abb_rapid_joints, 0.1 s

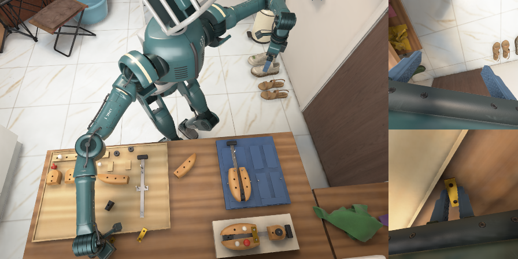R joints 74 71 -90 36 -81 78 -133, 389 -704 773, -1 0 -100, 99 13 -1, 17. L joints 106 80 -83 127 -73 106 -107, 317 322 981, -1 0 -100, -39 92 0, 110. Torso joints 301. Base. Camera 618 -482 1756, -32 34 -89, 70 71 2
T_ROB_R: MoveAbsJ [74.2,71.1,-89.7,36.1,-81.3,77.7,-133.2], vmax, fine, tool0;
T_ROB_R: g_MoveTo 17.1;
T_ROB_L: MoveAbsJ [106.1,79.7,-82.9,127.5,-72.9,106.3,-106.6], vmax, fine, tool0;
T_ROB_L: g_MoveTo 110.0;
Set_torso [301.4];
Set_base [0.0,0.0,0.0];

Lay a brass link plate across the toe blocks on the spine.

T_ROB_R: MoveAbsJ [76.5,72.4,-89.5,38.0,-83.0,79.5,-132.2], vmax, fine, tool0;
T_ROB_R: g_MoveTo 0.4;
T_ROB_L: MoveAbsJ [106.0,79.8,-82.9,127.5,-72.9,106.3,-106.7], vmax, fine, tool0;
